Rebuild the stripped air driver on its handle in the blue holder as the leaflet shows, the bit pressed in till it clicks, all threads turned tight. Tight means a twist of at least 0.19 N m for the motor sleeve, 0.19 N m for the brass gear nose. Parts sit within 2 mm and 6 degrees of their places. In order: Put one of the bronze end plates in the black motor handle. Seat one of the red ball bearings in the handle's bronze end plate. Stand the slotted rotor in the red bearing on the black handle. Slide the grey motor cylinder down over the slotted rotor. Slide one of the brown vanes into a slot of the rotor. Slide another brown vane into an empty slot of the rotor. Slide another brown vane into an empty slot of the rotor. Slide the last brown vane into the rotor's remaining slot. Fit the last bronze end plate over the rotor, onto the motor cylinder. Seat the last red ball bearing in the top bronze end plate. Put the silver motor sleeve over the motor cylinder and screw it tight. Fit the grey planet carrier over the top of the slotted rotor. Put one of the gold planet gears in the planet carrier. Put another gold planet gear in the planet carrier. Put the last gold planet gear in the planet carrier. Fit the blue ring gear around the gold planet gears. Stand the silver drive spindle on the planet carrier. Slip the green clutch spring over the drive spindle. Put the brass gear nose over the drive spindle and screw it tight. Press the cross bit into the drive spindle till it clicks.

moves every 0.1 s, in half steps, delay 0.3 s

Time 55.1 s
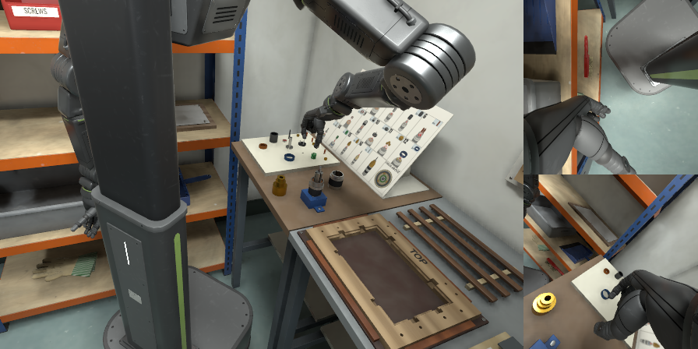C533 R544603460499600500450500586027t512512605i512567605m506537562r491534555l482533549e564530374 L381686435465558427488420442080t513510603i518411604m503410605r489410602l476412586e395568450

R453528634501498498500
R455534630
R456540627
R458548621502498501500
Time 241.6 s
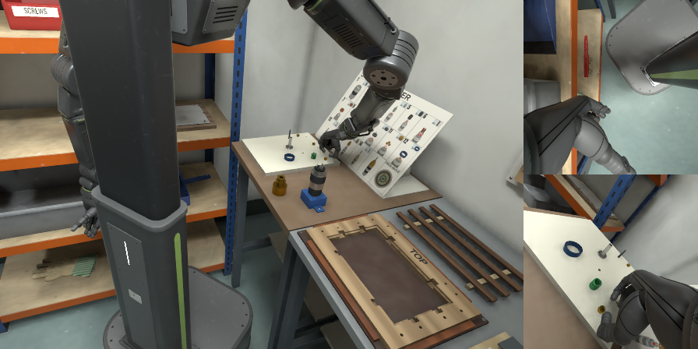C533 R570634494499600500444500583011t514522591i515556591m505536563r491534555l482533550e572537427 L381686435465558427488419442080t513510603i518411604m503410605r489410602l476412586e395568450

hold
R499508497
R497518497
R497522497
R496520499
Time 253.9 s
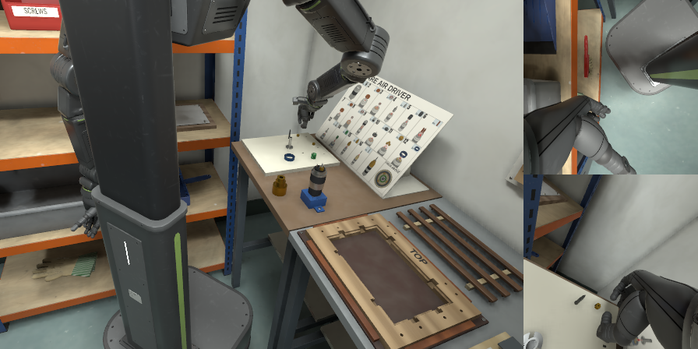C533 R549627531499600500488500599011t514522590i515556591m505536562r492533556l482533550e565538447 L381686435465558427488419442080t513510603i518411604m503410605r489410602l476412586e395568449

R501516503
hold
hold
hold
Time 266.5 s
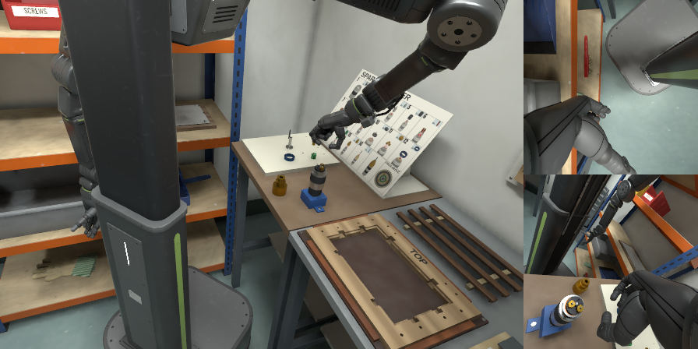C533 R554602448498600504409497541011t514523591i515556591m505537563r492534555l482533550e580508387 L381686435465558427488419442080t513510603i518411604m503410605r489410602l476412586e395568450

R513526626500546500500
R513528617500548500500
R512530609501548498500e498530579
R510532600501548498500
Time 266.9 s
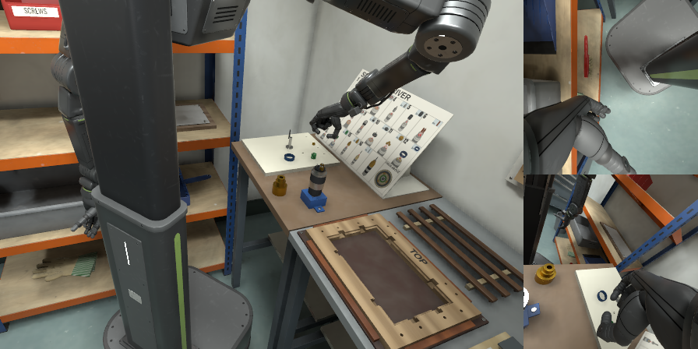C533 R557604469499600503420498560011t514523591i515556591m505537563r492534555l482533550e582515399 L381686435465558427488419442080t513510603i518411604m503410605r489410602l476412586e395568450

R510534593501548498500
R510536587499548497500
R509538583501550498500
R509540578501548498500
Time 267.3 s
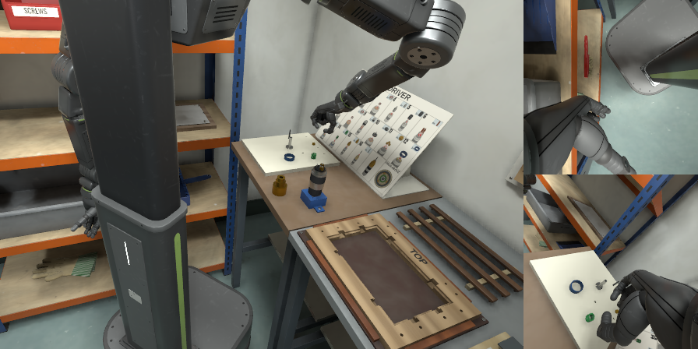C533 R559609486500600502437498577011t514523591i515556591m505537563r492534555l482533550e581521412 L381686435465558427488419442080t513510603i518411604m503410605r489410602l476412586e395568450

R509542572500548500500
R509544566500548500500
R508548561500548500500
R508552555501548498500
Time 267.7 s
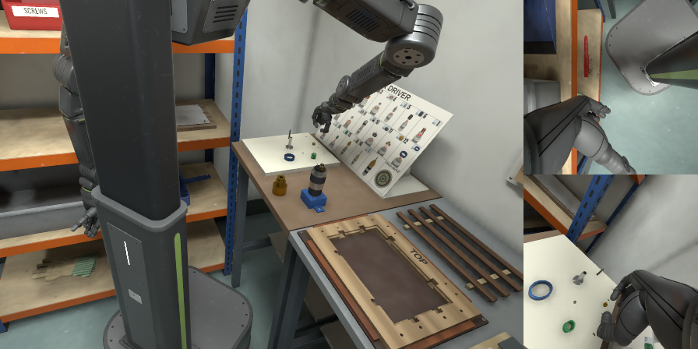C533 R561615501501600501461499592011t514523591i515556591m505537563r492534555l482533550e579525425 L381686435465558427488419442080t513510603i518411604m503410605r489410602l476412586e395568450

R506556546501550498500
R506560535501548498500
R503556522501544498500
R503550511500536500500
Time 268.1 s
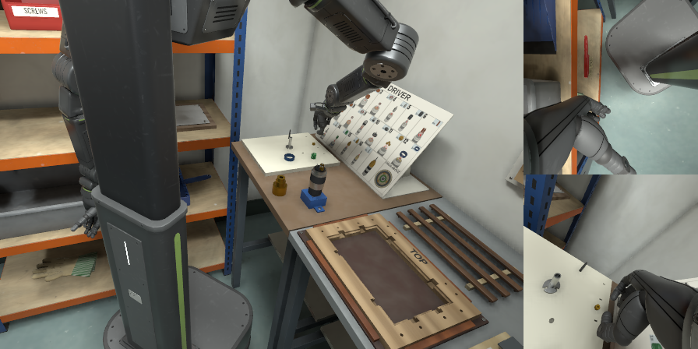C533 R562624514500600500490500600011t514523591i515556591m505537563r492534555l482533550e572536432 L381686435465558427488419442080t513510603i518411604m503410605r489410602l476412586e395568450

R501534503501524498500
hold
hold
hold
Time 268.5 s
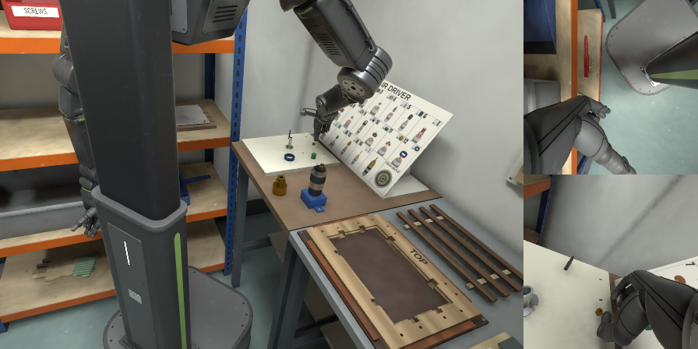C533 R563632519500600500514500599011t514523591i515556591m505537563r492534555l482533550e562547435 L381686435465558427488419442080t513510603i518411604m503410605r489410602l476412586e395568450

hold
hold
hold
hold
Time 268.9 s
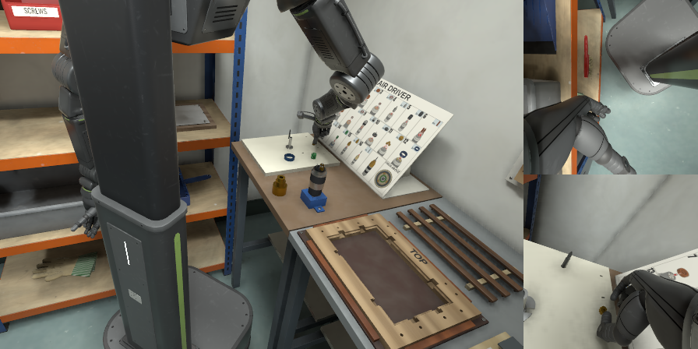C533 R563635520500600500521500598011t514523591i515556591m505537563r492534555l482533550e560550435 L381686435465558427488419442080t513510603i518411604m503410605r489410602l476412586e395568450

R499498496
hold
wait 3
R498510499
R497518497
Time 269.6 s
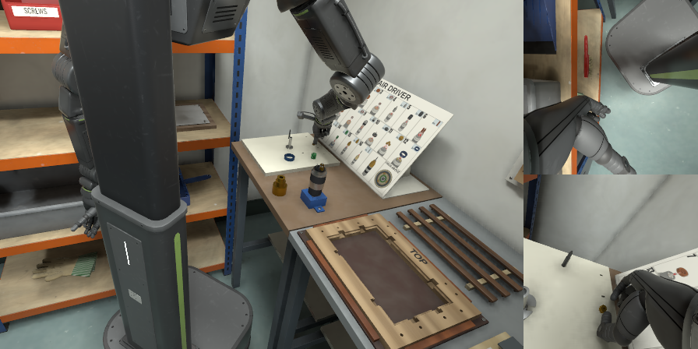C533 R563635519500600500521500598011t514523591i515556591m505537563r492534555l482533550e560550434 L381686435465558427488419442080t513510603i518411604m503410605r489410602l476412586e395568450

R497522497
R499518497
hold
R498504499
hold
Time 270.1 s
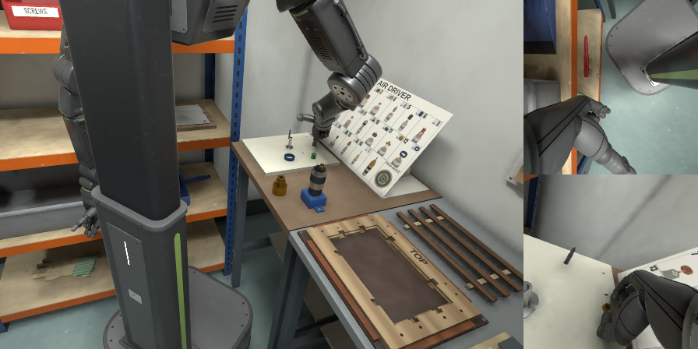C533 R563638519500600500521500598011t514523591i515556591m505537563r492534555l482533550e559551435 L381686435465558427488419442080t513510603i518411604m503410605r489410602l476412586e395568450

hold
Rt500505500i500495501
hold
hold
Ri500495500
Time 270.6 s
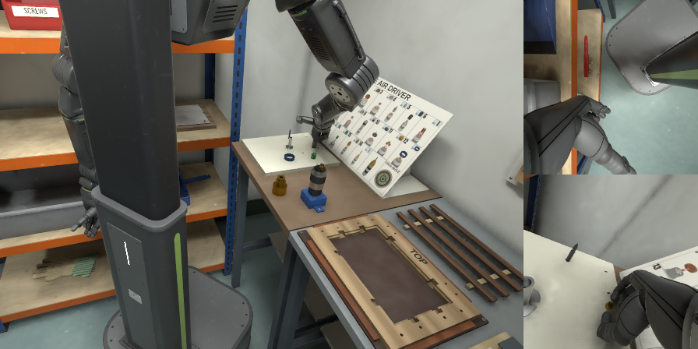C533 R563639519500600500521500598011t514523591i515556591m505537563r492534555l482533550e558551436 L381686435465558427488419442080t513510603i518411604m503410605r489410602l476412586e395568450

Rt500501500i501495500
Rt500501500i500499500
R499502497497500501500t500503500
Rt500504500i500501500
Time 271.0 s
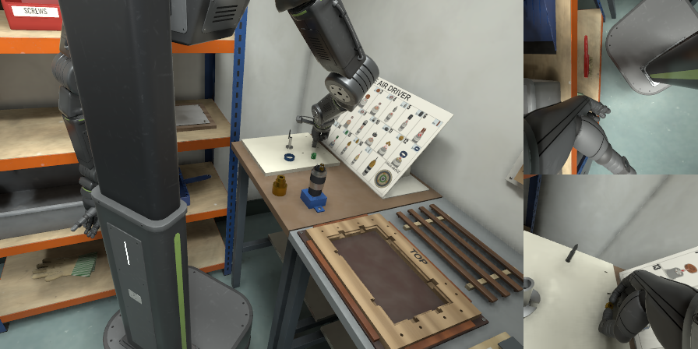C533 R563639519500600500521500598003t514528591i515551592m506537563r492534555l482533550e558551436 L381686435465558427488419442080t513510603i518411604m503410605r489410602l476412586e395568450

Rt500504500
R499500497500500500500t500501499i500497499m500500499l500500499
Rt501502498i501495498m500500497r500500498l500500498
hold
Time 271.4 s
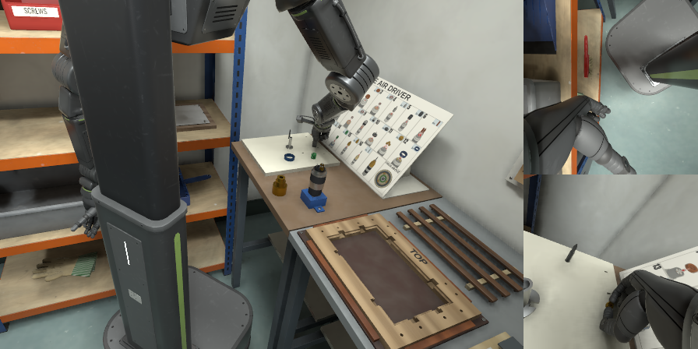C533 R563639519500600500521500598001t514529591i515551592m506537563r492534555l482533550e558551437 L381686435465558427488419442080t513510603i518411604m503410605r489410602l476412586e395568450

R499494497m500500497r500500497l501500498
R499484497t500501499i500498499m500500497l501500498
R498468493501504498500
R498452487501508498500r499501499l500500498
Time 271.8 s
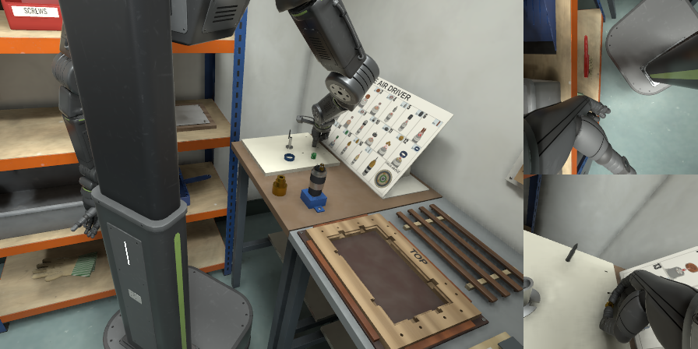C533 R563639519500600499521501598000t515530590i516549591m506537560r492534553l482533549e558551436 L381686435465558427488419442080t513510603i518411604m503410605r489410602l476412586e395568450

R495436471503510499500l500501499
R492424451503512497500e539482422
R488420427503514497500e540476406
R485422403501516496500t500503499r500500499e538470393
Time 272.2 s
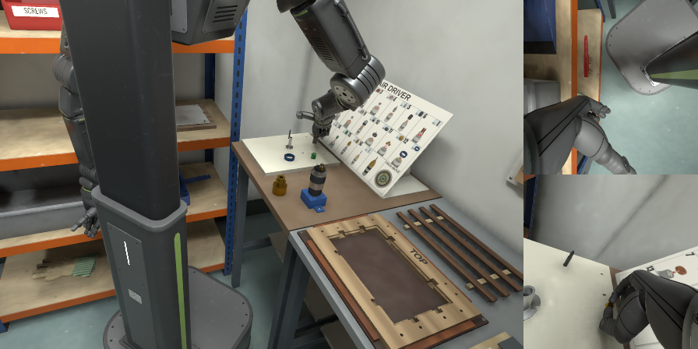C533 R563634518501600500524500597001t515529590i515549591m506537557r492534551l482533546e560550433 L381686435465558427488419442080t513510603i518411604m503410605r489410602l476412586e395568450

R481428387501518496500i501497499m500500499l500500499e532466386
R480436378501516496500t500504499m500500498r500501498
R479444374501516498500l500500499
R478452371501514498500i500496499m500501498l500500499
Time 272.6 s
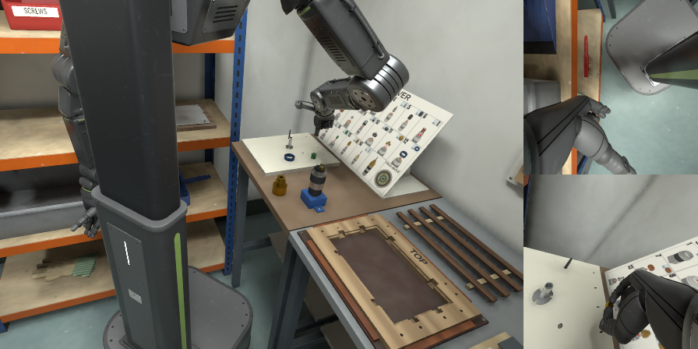C533 R561621505503600501532498595001t515530590i515549591m506537557r491534551l482534546e566547418 L381686435465558427488419442080t513510603i518411604m503410605r489410602l476412586e395568450

R477458369501514498500
R477462369501512498500r500500499
R477468367499510497500
R476474364499510497500
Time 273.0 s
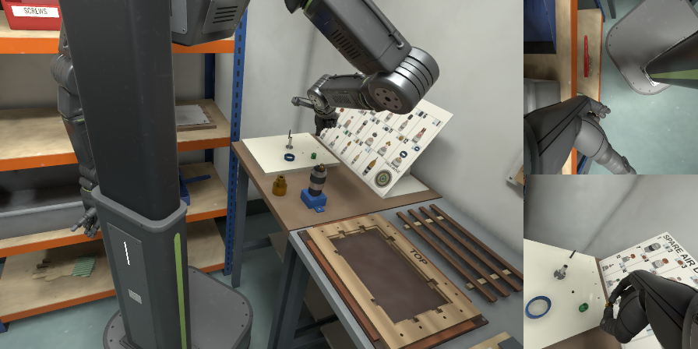C533 R558612487505600502540496592000t515530590i516549591m506537555r491535549l482534545e570540399 L381686435465558427488419442080t513510603i518411604m503410605r489410602l476412586e395568450

R477480367499508497500
R477486369498508499500
R479494380498506499500
R481504395
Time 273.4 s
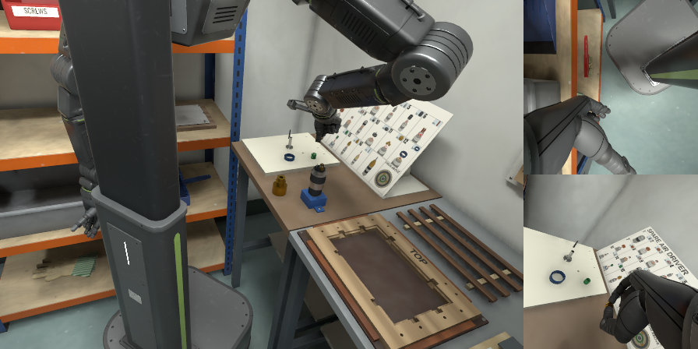C533 R554606462507600502546495588000t515530590i515549592m506538554r492535548l482534544e572527384 L381686435465558427488419442080t513510603i518411604m503410605r489410602l476412586e395568450

R486514420500504500500
R490526446
R495526471
Rt500502499i500497498m500499501r500500501
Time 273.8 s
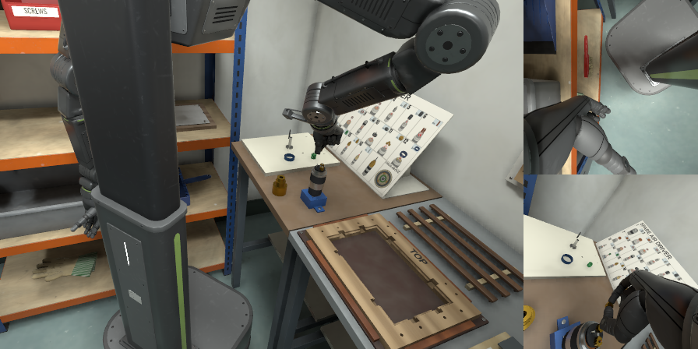C533 R551605444508600502549495587000t515530590i515549592m506538554r492535548l482534544e574514378 L381686435465558427488419442080t513510603i518411604m503410605r489410602l476412586e395568450

Rl501500501
R498502499498500499500m500499502r500500502
hold
hold
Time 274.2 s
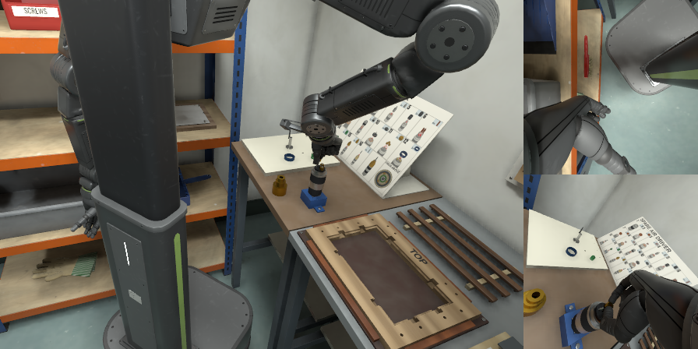C533 R550608437507600502550494586000t515530590i515548592m506537555r492535549l482534544e573514376 L381686435465558427488419442080t513510603i518411604m503410605r489410602l476412586e395568450

R499502502501500503500
R499506502500500506500
R499508502501500509500
R499508504
R499506502501500504500
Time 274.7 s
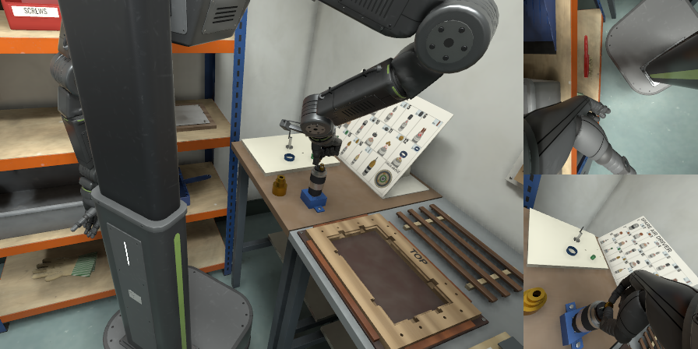C533 R550609437507600502550495586000t515530590i515548591m506536556r492535550l482534545e573514376 L381686435465558427488419442080t513510603i518411604m503410605r489410602l476412586e395568450

R497506501501500503500
R497506501
R497506501
R499506502
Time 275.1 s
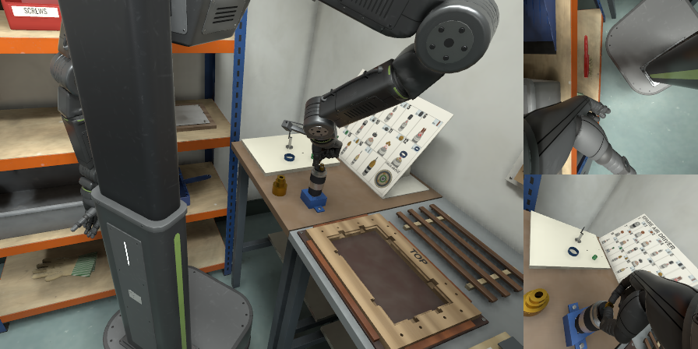C533 R550610437503600502550496586000t515530590i515548591m506536556r492535550l482534545e573514376 L381686435465558427488419442080t513510603i518411604m503410605r489410602l476412586e395568450

R499506502
hold
hold
hold
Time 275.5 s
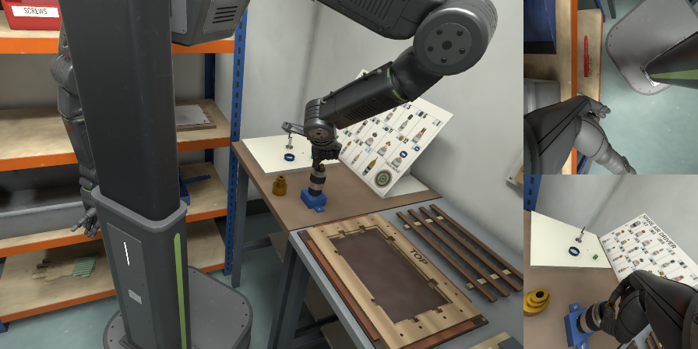C533 R550611437503600503551496586000t515530590i515548591m506536556r492535550l482534545e573515376 L381686435465558427488419442080t513510603i518411604m503410605r489410602l476412586e395568450

hold
hold
R499500502
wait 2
R499504502
R499506502
hold
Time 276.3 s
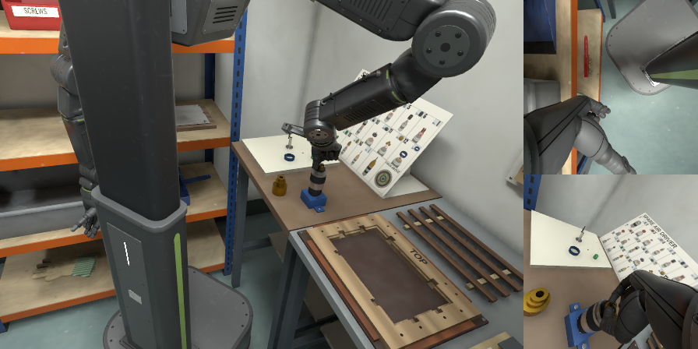C533 R550612437503600503550496586000t515530590i515548591m506536556r492535550l482534545e572516376 L381686435465558427488419442080t513510603i518411604m503410605r489410602l476412586e395568450

hold
hold
hold
hold
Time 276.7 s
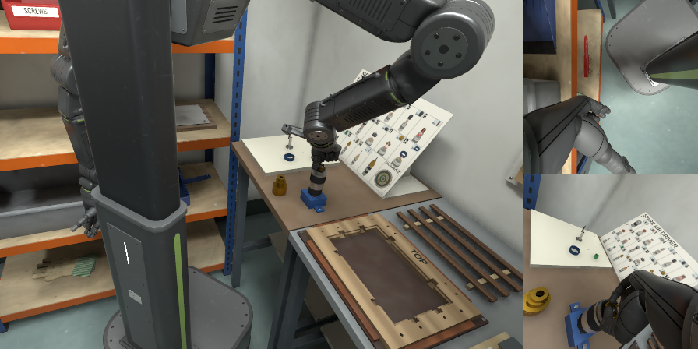C533 R550613437503600503550496586000t515530590i515548591m506536556r492535550l482534545e572516376 L381686435465558427488419442080t513510603i518411604m503410605r489410602l476412586e395568450

Rt500502499i500498499
Rt500501500i500499500
Rt500499500i500501500
Rt500498500i500502500
Rt500498500i500502500
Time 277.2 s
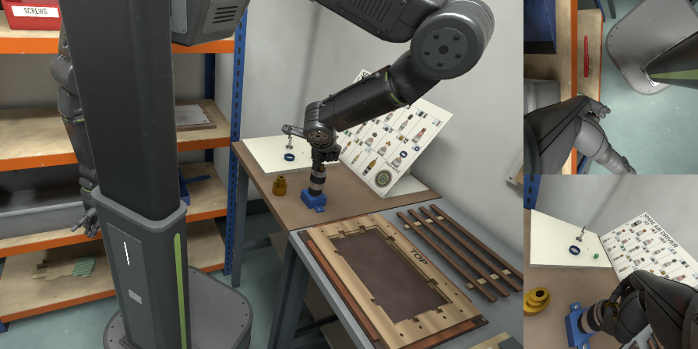C533 R550613438503600503550496586000t515529590i515549591m506536556r492535550l482534545e572516376 L381686435465558427488419442080t513510603i518411604m503410605r489410602l476412586e395568450

Rt500497500i500503500
Rt500497500i499504500m500500501r500500501l500500501
Rm500500503r500500502l500499502
Rm500500504
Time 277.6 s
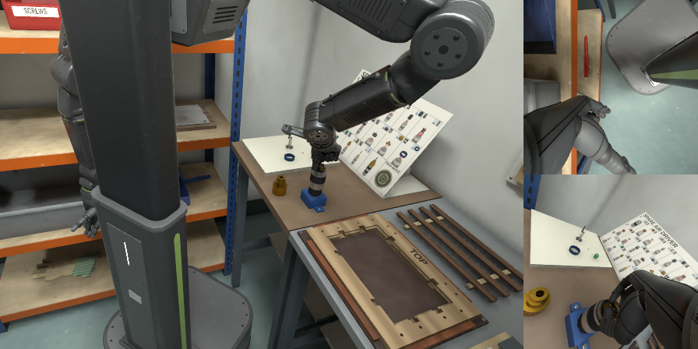C533 R550613438503600503550496586004t514527591i515551592m506537557r492535550l482534545e572516376 L381686435465558427488419442080t513510603i518411604m503410605r489410602l476412586e395568450

Rm500500504r500500502l500499502
Rl500499502
Rr500500502l500500501
R497498501m500500501l500500501
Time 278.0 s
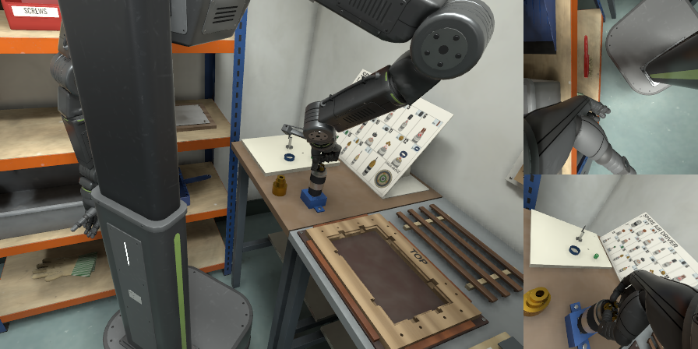C533 R550613438503600503550496586008t514525591i515554592m506536559r492535552l482533547e572516376 L381686435465558427488419442080t513510603i518411604m503410605r489410602l476412586e395568450

R497492501l500500501
R497484501r500499501
R499474502
R500466500
R500462500
R498464499
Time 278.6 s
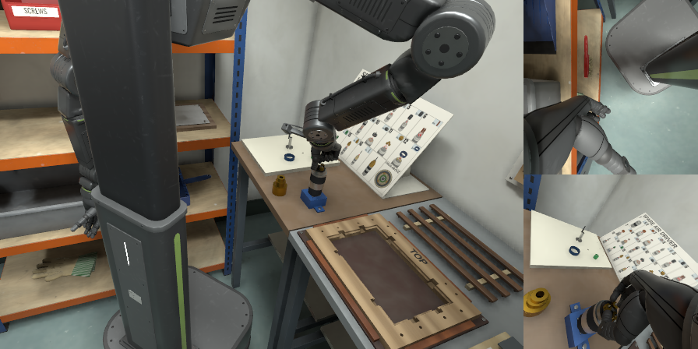C533 R550612438503600503551496586008t514525591i514554592m506536562r492535555l482532550e572516376 L381686435465558427488419442080t513510603i518411604m503410605r489410602l476412586e395568450

R497476501
hold
hold
hold
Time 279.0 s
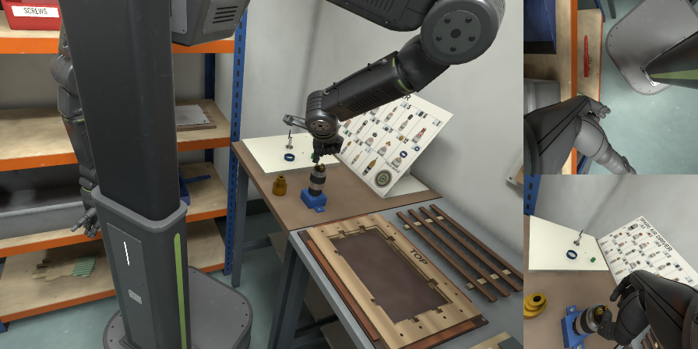C533 R550606437503600503551496586008t514525591i514554592m506536562r492534555l482532550e574510377 L381686435465558427488419442080t513510603i518411604m503410605r489410602l476412586e395568450

hold
Rt500499502i500502503m499500502
Rt500492508i500510510m499502513
Rt500479513i501522513m498517533
Rt499471511i503528509m500537539
Rt499475505i504520503m501546527
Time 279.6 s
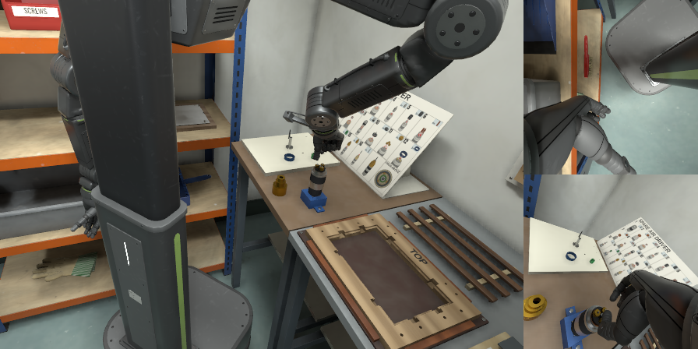C533 R550605438503600503550496586010t514524592i514556594m505536564r492534555l482532550e575509377 L381686435465558427488419442080t513510603i518411604m503410605r489410602l476412586e395568450

Ri505510499m502538510
Rt499493499i503504499
hold
hold
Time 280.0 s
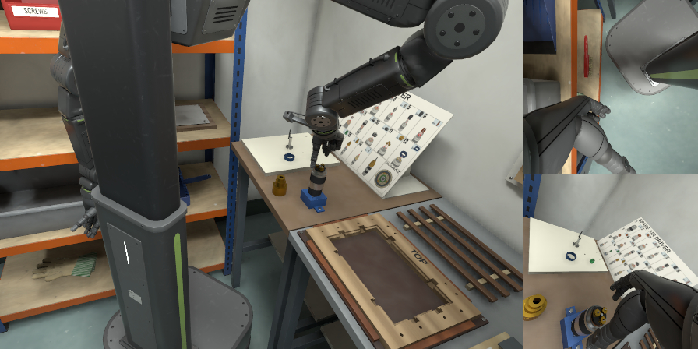C533 R550605438503600503550496586068t514496605i517585606m504569605r492534555l482532550e575509377 L381686435465558427488419442080t513510603i518411604m503410605r489410602l476412586e395568450

R497488516500492500500t500504501i500499501
R492478533500484500500t500511501i500493501m500494500
R486478558497476501500t500515501i500488501m500489500
R481490580497470501500t500512500i500488500m500489500
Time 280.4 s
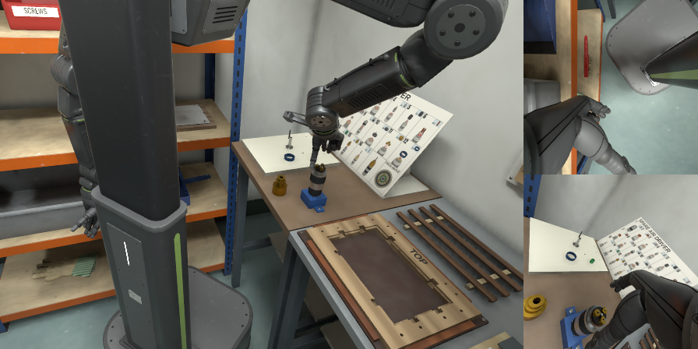C533 R550605438503600503550496586080t513490603i520589605m506589606r492534555l482532550e575509377 L381686435465558427488419442080t513510603i518411604m503410605r489410602l476412586e395568450

R474506601497464501500t500509500i500490500m500489500e494564519
R472518615499458502500i500497500m500490500
R471530623499454502500i500496500m500495500
R471540625499452502500t500503500i501500500m500500499
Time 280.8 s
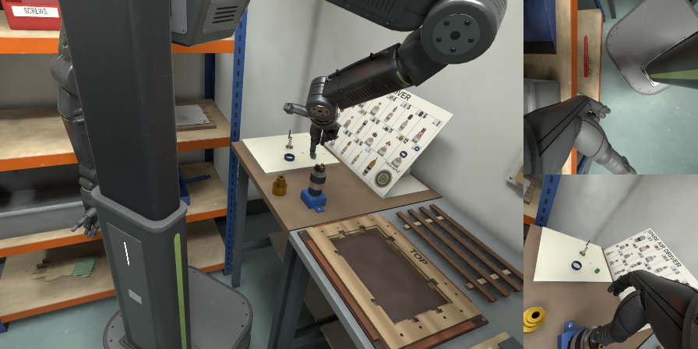C533 R547602447502600502538498593059t513505605i520575606m506578606r492534555l482532550e575511378 L381686435465558427488419442080t513510603i518411604m503410605r489410602l476412586e395568450

R470550623500452500500t500507500i500497500m500499500r500500499l501501499
R469558616500454500500t499500500i500501500m500499500r500500501l501500500
R473568605500454500500t500503500i500497500m500496500r500500499
R477576593499456502500t500497500i500499500m500499500r500500501l500500501
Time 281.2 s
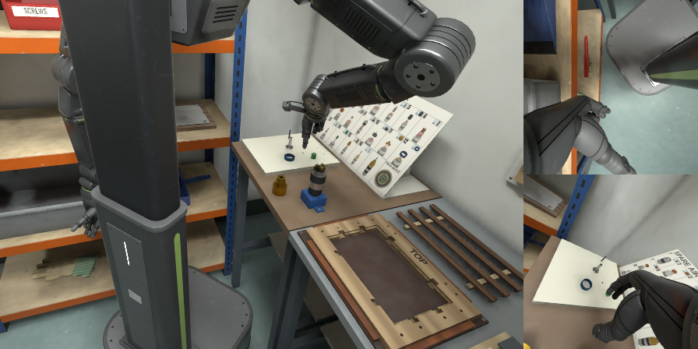C533 R543608467501600501512499599049t513510605i520571606m506572605r492534555l482533550e573526385 L381686435465558427488420442080t513510603i518411604m503410605r489410602l476412586e395568450

R481578572500462500500
R488574551500468500500t500497500
R493562529500474500500
R498548514500480500500
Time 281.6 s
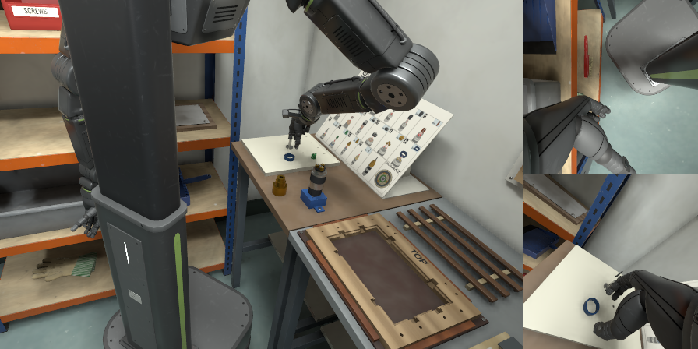C533 R539618483500600500489500599045t513512605i520570606m506569605r492534555l482533550e571539401 L381686435465558427488419442080t513510603i518411604m503410605r489410602l476412586e395568450

R499530504
hold
R500504500
hold
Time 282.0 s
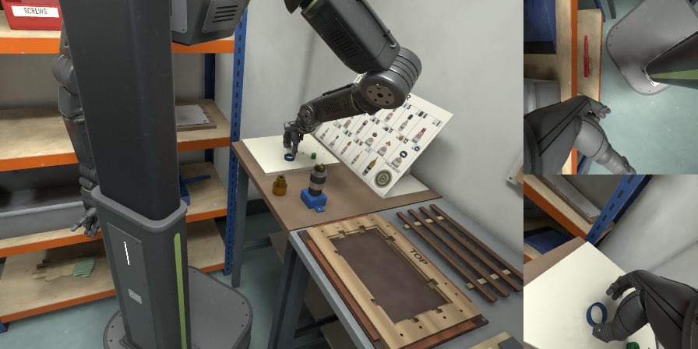C533 R537630490500600500471500596048t513509605i520570606m506570605r492534556l482533550e570543412 L381686435465558427488419442080t513510603i518411604m503410605r489410602l476412586e395568450

hold
R498510499
R498518499498500499500
R498522499
R500520500
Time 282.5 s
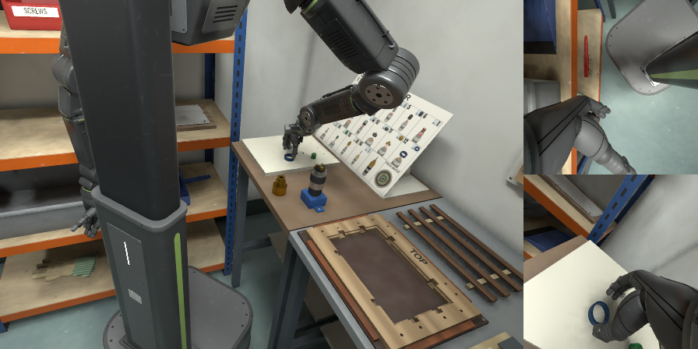C533 R537631490500600500470500595048t513509605i520570606m506570605r492534556l482533550e569543414 L381686435465558427488419442080t513510603i518411604m503410605r489410602l476412586e395568450

hold
hold
hold
hold
